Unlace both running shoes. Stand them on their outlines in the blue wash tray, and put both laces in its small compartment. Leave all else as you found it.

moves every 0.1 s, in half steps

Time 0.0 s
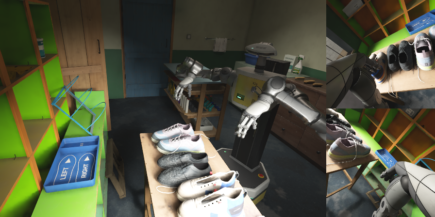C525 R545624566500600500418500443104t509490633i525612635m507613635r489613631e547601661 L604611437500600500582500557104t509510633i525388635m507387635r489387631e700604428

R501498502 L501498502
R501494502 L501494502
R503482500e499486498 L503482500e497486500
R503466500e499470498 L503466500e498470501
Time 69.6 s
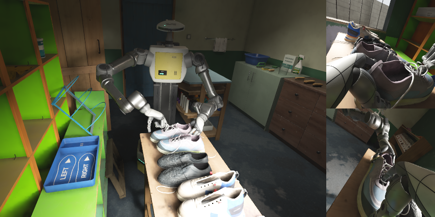C525 R500648489509599493600491498058t510500634i516602636m507547580r489543571e410581544 L541657492423564490488502599066t512493634i528411635m509410635r490407631e615648600

R507496499502500529500 Lt505450488
R509486498501502537500 Lt505450488
R509480498500502543500 Lt505450488
R509480498502500544500 Lt505450488
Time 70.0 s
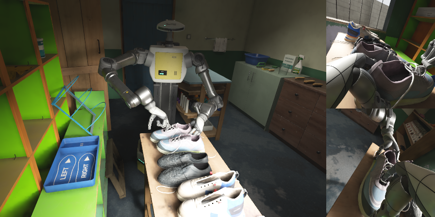C525 R500646489487599493599513498059t510500634i516603635m507547580r489543571e419568539 L541657492423563490488502599066t512493634i528411635m509410635r490407631e615648600

R509482498500500543500i500498501 Lt505450488
R508484497500500543500 Lt505450488
R508484497500500543500 Lt505450488
R510484497500502543500i500495501 Lt505450488
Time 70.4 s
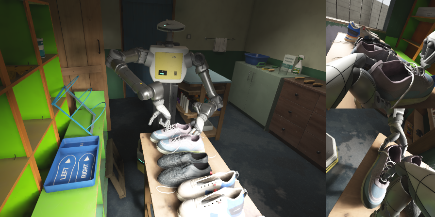C525 R501641489459591494591541498061t510500634i516606635m507547580r489543571e434556534 L541657492423563490488502599066t512493634i528411635m509410635r490407631e615648600

R514484499499502541500i500493502 Lt505450488
R517484499499500541500 Lt505450488
R519482498499500541500i500491502 Lt505450488
R519480498498498542500i500490501 Lt505450488
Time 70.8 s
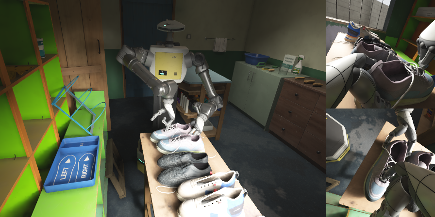C525 R502637489435576494576565497061t510500634i517607635m507547580r489543571e452549532 L541657492423563490488502599066t512493634i528411635m509410635r490407631e615648600

R519480498498496542500i500488501 Lt505450488
R514482499499496541500i499488501 Lt505450488
R510488500499498541500 Lt505450488
R500492497498502537500 Lt505450488
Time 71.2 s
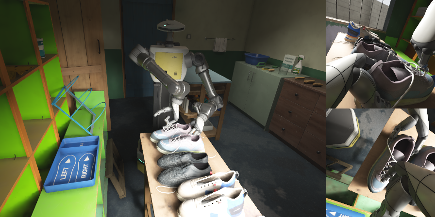C525 R504633488416554492554584498057t510500634i516599636m507547580r489543571e471548533 L541657492423563490488502599066t512493634i528411635m509410635r490407631e615648600

R494492495497506532500 Lt505450488
R482486496498508524500i500497500 Lt505450488
R474482495499508516500i500498500 Lt505450488
R469478493499506508500i500501500 Lt505450488
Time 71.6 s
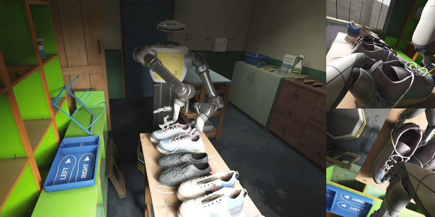C525 R500629488408538496538592494057t510500634i516598636m507547580r489543571e478549534 L541657492423563490488502599066t512493634i528411635m509410635r490407631e615648600

R471478495 Lt505450488
R482486496i500499501 Lt505450488
R493494498 Lt505450488
Ri501498501 Lt505450488
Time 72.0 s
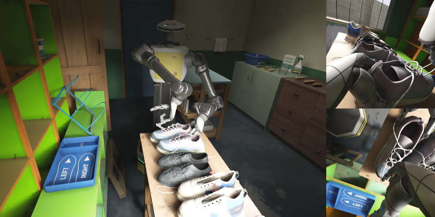C525 R496626487407537497537593494058t510500634i516602636m507547580r489543571e475547534 L541657492423563490488502599066t512493634i528411635m509410635r490407631e615648600

Lt505450488
Lt505450488
R499498498 Lt505450488
R496496498i500497500 Lt505450488
R493494498502500499500 Lt505450488
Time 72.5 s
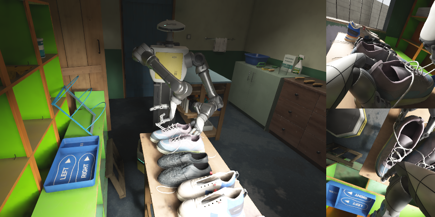C525 R495626487407537497537593494059t510500634i517603636m507547580r489543571e474546534 L541657492423563490488502599066t512493634i528411635m509410635r490407631e615648600

R490494497i500497500 Lt505450488
R490492497 Lt505450488
R492492496500500500500i499496500 Lt505450488
R493492498 Lt505450488
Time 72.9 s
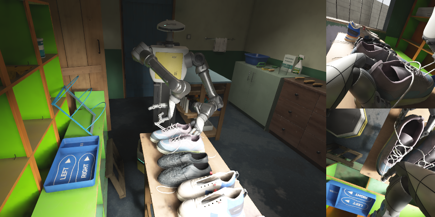C525 R493624487408538497538592494059t510500634i517603635m507547580r489543571e472545534 L541657492423563490488502599066t512493634i528411635m509410635r490407631e615648600

R492494499 Lt505450488
R490494497 Lt505450488
R492492496500500500500 Lt505450488
R493492498 Lt505450488
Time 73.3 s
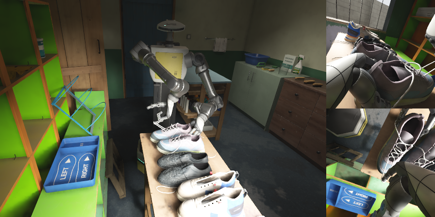C525 R491623486408538497538592494059t510500634i516603635m507547580r489543571e470543534 L541657492423563490488502599066t512493634i528411635m509410635r490407631e615648600

R492492499i500495501 Lt505450488
R490492497 Lt505450488
R490492497 Lt505450488
R490492497i500492501 Lt505450488
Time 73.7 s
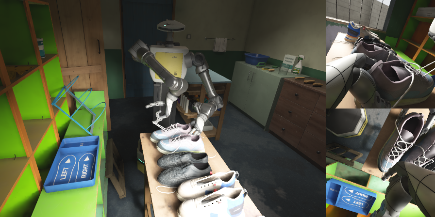C525 R490621486408539497539592494061t510500634i516606634m507547580r489543571e468542534 L541657492423563490488502599066t512493634i528411635m509410635r490407631e615648600

R490492497i501490502 Lt505450488
R490490497i501489502 Lt505450488
R489490496i500487502 Lt505450488
R488490497i500484502 Lt505450488
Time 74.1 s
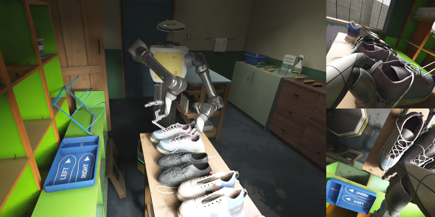C525 R488620486408539496539592494062t510500634i517609634m507547580r489543571e467540534 L541657492423563490488502599066t512493634i528411635m509410635r490407631e615648600

R486490495i500482503 Lt505450488
R486488495i500480503 Lt505450488
R486490495i500478503 Lt505450488
R503504500500500503500i500475503 Lt505450488
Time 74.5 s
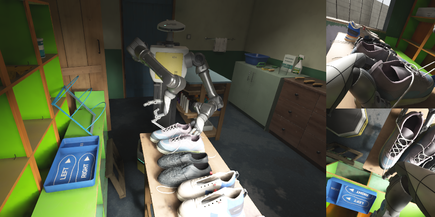C525 R487618486408539496540592495063t510500634i517610634m507547580r489543571e465539534 L541657492423563490488502599066t512493634i528411635m509410635r490407631e615648600

Ri500475503 Lt505450488
Ri500477502 Lt505450488
Lt505450488
Ri500482501 Lt505450488
Lt505450488
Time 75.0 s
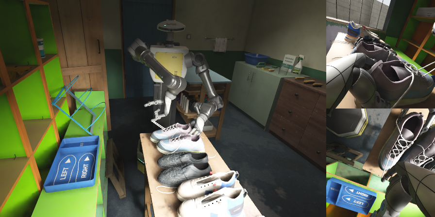C525 R488619486408539496540592495058t510500634i516601636m507547580r489543571e466540534 L541657492423563490488502599066t512493634i528411635m509410635r490407631e615648600

R495500496500500500500 Lt505450488
R493502498499494496500i500483501 Lt505450488
R493502498500488490500 Lt505450488
R493502498501484484500 Lt505450488
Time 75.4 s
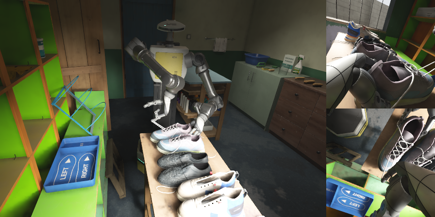C525 R488620486411545491545589498057t510500634i516598636m507547580r489543571e463539534 L541657492423563490488502599066t512493634i528411635m509410635r490407631e615648600

R496500498500484477500i500486501 Lt505450488
R499498498501486472500i500488500 Lt505450488
R504494499504490466500i500490500 Lt505450488
R510490500505496464500i500493500 Lt505450488
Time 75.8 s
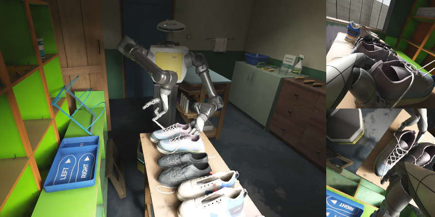C525 R488620485424563484563578504054t510500634i516592636m507547580r489543571e451537535 L541657492423563490488502599066t512493634i528411635m509410635r490407631e615648600

R514492499506500462500i501497500 Lt505450488
R518500501506500462500i501499500 Lt505450488
R524512502506498462500i501503500 Lt505450488
R528520501505498461500i500507500 Lt505450488
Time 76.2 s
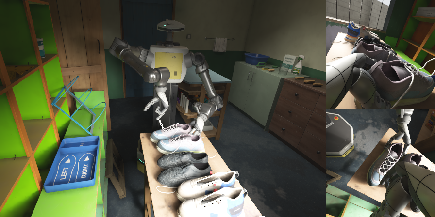C525 R493621486443581487581558507054t510500634i517592636m507547580r489543571e439540536 L541657492423563490488502599066t512493634i528411635m509410635r490407631e615648600

R531526501505498461500i500510499 Lt505450488
R535530503505496461500 Lt505450488
R535534503506496459500i500505499 Lt505450488
R537536502506498459500 Lt505450488
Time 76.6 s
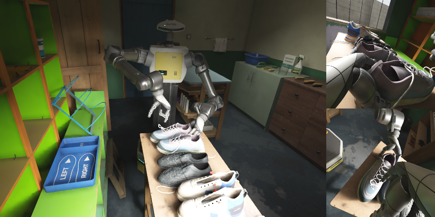C525 R500628487468594489594533511058t510500634i516601635m507547580r489543571e430550536 L541657492423563490488502599066t512493634i528411635m509410635r490407631e615648600

R534536501505498464500 Lt505450488
R532534503504498466500 Lt505450488
R527526502503498472500 Lt505450488
R518520501502500480500 Lt505450488
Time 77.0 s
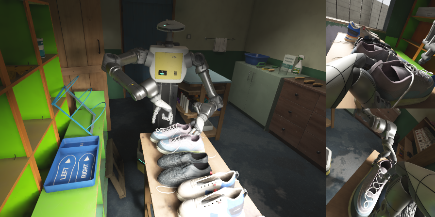C525 R506634488489599492598512513058t510500634i516602635m507547580r489543571e424563537 L541657492423563490488502599066t512493634i528411635m509410635r490407631e615648600

R512512499503500488500 Lt505450488
R507506499 Lt505450488
Lt505450488
Lt505450488
Lt505450488
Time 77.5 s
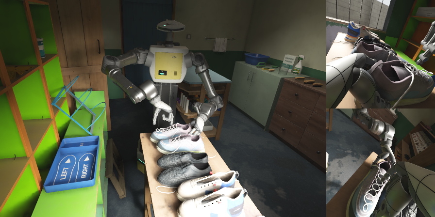C525 R507635488493599493599508513058t510500634i516602635m507547580r489543571e423566537 L541657492423563490488502599066t512493634i528411635m509410635r490407631e615648600

R504506499499498498500 Lt505450488
R504518499 Lt505450488
R506528501499498498500 Lt505450488
R508532501 Lt505450488
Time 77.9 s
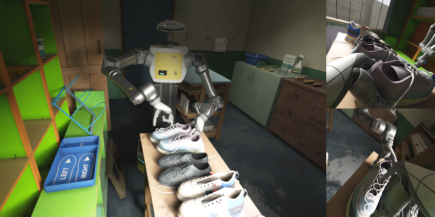C525 R508638488494600492599507514058t510500634i516602635m507547580r489543571e423568537 L541657492423563490488502599066t512493634i528411635m509410635r490407631e615648600

R511530501 Lt505450488
R508530501 Lt505450488
R506528501 Lt505450488
R504524499500500503500 Lt505450488
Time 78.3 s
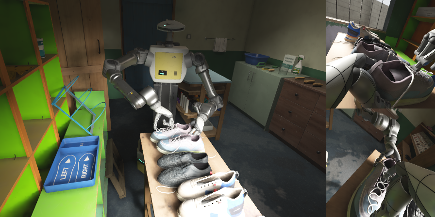C525 R509644488494600492599507514058t510500634i516602635m507547580r489543571e424572537 L541657492423563490488502599066t512493634i528411635m509410635r490407631e615648600

R506516498497500510500 Lt505450488
R507506499496500518500 Lt505450488
R508494501497502528500 Lt505450488
R508484501496502534500i499500501 Lt505450488
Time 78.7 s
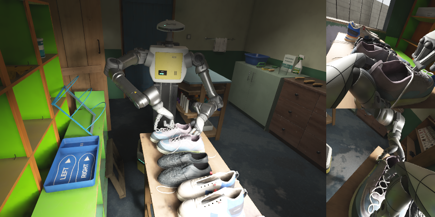C525 R509645488484598490597518514058t510500634i516602635m507547580r489543571e429568535 L541657492423563490488502599066t512493634i528411635m509410635r490407631e616648600

R507478499495504539500 Lt505450488
R508476501494504541500 Lt505450488
R510476500494502541500i500499500 Lt505450488
R510478500495502539500 Lt505450488
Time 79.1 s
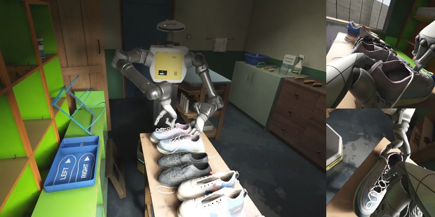C525 R509640488458590487589544510059t510500634i516602636m507547580r489543571e442555532 L541657492423563490488502599066t512493634i528411635m509410635r490407631e615648600

R510480500495502539500 Lt505450488
R508480501495502539500 Lt505450488
R508482501494502538500 Lt505450488
R507486502494504538500i501499500 Lt505450488
